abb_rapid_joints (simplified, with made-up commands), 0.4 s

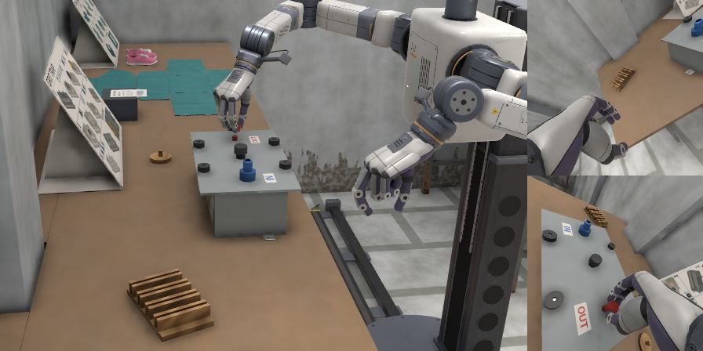R joints 97 50 -100 109 81 -49 20, 551 -130 154, 0 0 -100, 72 69 0, 15, tips 15 30 124, 24 60 125, 6 60 126, -10 43 56, -22 41 51. L joints 105 111 -89 124 85 -69 14, 379 482 218, 0 0 -100, -100 0 0, 42, tips 15 -18 124, 24 -76 126, 7 -75 126, -10 -40 66, -22 -40 59. Torso joints 654. Base. Camera 792 1525 752, -17 -90 -40, -98 18 3
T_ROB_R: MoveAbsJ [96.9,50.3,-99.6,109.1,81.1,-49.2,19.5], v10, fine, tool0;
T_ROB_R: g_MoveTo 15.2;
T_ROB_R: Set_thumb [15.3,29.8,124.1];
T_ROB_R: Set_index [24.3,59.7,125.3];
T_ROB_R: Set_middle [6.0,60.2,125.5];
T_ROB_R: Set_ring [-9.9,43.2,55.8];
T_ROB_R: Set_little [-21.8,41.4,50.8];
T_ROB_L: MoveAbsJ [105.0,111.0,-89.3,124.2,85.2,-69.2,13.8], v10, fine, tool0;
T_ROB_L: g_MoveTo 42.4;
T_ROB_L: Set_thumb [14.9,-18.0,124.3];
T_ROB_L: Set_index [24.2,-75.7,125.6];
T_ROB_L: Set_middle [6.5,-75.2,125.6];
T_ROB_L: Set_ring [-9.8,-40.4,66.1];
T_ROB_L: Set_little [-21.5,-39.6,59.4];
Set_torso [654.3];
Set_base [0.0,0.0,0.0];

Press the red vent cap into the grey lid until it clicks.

T_ROB_R: MoveAbsJ [96.6,49.9,-99.6,108.9,80.5,-48.9,19.9], v10, fine, tool0;
T_ROB_R: g_MoveTo 0.5;
T_ROB_R: Set_thumb [17.9,55.7,114.1];
T_ROB_R: Set_index [21.3,46.5,120.3];
T_ROB_R: Set_middle [5.8,47.2,119.5];
T_ROB_R: Set_ring [-10.0,43.5,55.6];
T_ROB_R: Set_little [-21.4,41.4,50.8];
T_ROB_L: MoveAbsJ [105.0,111.1,-89.3,124.2,85.2,-69.1,13.7], v10, fine, tool0;
T_ROB_L: g_MoveTo 42.3;
T_ROB_L: Set_thumb [14.9,-17.8,124.3];
T_ROB_L: Set_index [24.2,-75.5,125.6];
T_ROB_L: Set_middle [6.5,-75.7,125.6];
T_ROB_L: Set_ring [-9.8,-39.8,65.4];
T_ROB_L: Set_little [-21.4,-39.6,58.7];
